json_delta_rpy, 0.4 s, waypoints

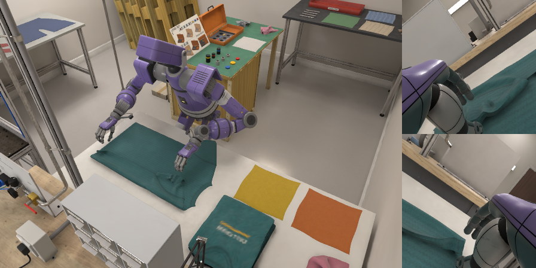R 472 -249 870, 47 0 -88, 88 0 47, 37, tips 15 21 124, 21 73 125, 4 73 126, -12 74 122. L 402 240 867, 46 0 -89, -89 0 -46, 37, tips 15 -21 125, 21 -73 125, 4 -73 125, -12 -74 122. Base. Camera 1231 947 2067, -61 -42 -67, -55 83 -2

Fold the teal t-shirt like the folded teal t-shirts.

{"right": {"position": {"x": -1.9, "y": 0.0, "z": 1.0}, "rotation": {"roll": 0.0, "pitch": -0.1, "yaw": 0.0}, "thumb": {"thumb_x": 0.1, "thumb_y": -0.3, "thumb_z": 0.0}, "index": {"index_x": 0.0, "index_y": 0.1, "index_z": 0.0}, "middle": {"middle_x": 0.0, "middle_y": 0.1, "middle_z": 0.0}, "ring": {"ring_x": 0.0, "ring_y": 0.3, "ring_z": 0.0}}, "left": {"position": {"x": -1.9, "y": 0.0, "z": 0.9}, "rotation": {"roll": 0.0, "pitch": -0.1, "yaw": 0.0}, "thumb": {"thumb_x": 0.1, "thumb_y": 0.3, "thumb_z": 0.0}, "index": {"index_x": 0.0, "index_y": -0.1, "index_z": 0.0}, "middle": {"middle_x": 0.0, "middle_y": -0.2, "middle_z": 0.0}, "ring": {"ring_x": 0.0, "ring_y": -0.1, "ring_z": 0.0}}, "base": {"forward": -67.9, "left": 0.0, "turn_left": 0.0}}
